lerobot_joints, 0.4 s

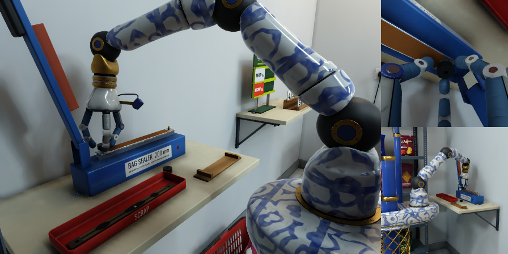R joints -4 41 25 72 -8 67 -70, 583 222 962, -1 16 -99, -10 98 16, 37, tips 0 -27 146, 24 13 147, -23 13 147. Torso joints 491. Base. Camera -2 558 1194, 61 -74 -29, -77 -64 -1
{"j1.pos": -4.4, "j2.pos": 41.0, "j3.pos": 24.9, "j4.pos": 71.9, "j5.pos": -7.9, "j6.pos": 66.6, "j7.pos": -69.6, "grip.pos": 26, "thumb_x.pos": 0.0, "thumb_y.pos": -26.7, "thumb_z.pos": 146.4, "index_x.pos": 23.6, "index_y.pos": 13.0, "index_z.pos": 146.9, "middle_x.pos": -23.0, "middle_y.pos": 13.2, "middle_z.pos": 146.8, "t1.pos": 491.3, "forward.pos": 0.0, "left.pos": 0.0, "turn_left.pos": 0.0}

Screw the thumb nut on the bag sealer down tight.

{"j1.pos": 0.5, "j2.pos": 43.1, "j3.pos": 34.5, "j4.pos": 71.6, "j5.pos": -15.9, "j6.pos": 68.1, "j7.pos": -110.4, "grip.pos": 26, "thumb_x.pos": 0.0, "thumb_y.pos": -26.8, "thumb_z.pos": 146.4, "index_x.pos": 23.4, "index_y.pos": 12.8, "index_z.pos": 146.5, "middle_x.pos": -23.2, "middle_y.pos": 13.3, "middle_z.pos": 146.9, "t1.pos": 491.3, "forward.pos": 0.0, "left.pos": -0.1, "turn_left.pos": 0.0}
